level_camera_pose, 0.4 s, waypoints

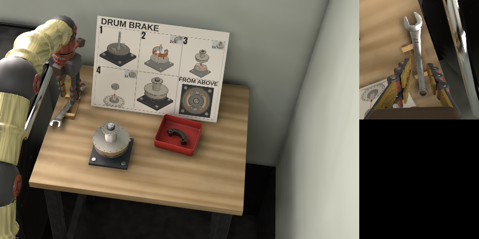R -264 1381 1304, 0 100 3, -90 -2 44, 32. Base. Camera 1447, 5 75 66, 100 -7 0
R434845576500600503410498544032 B500500500

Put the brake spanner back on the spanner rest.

R433831570501598521440484579053
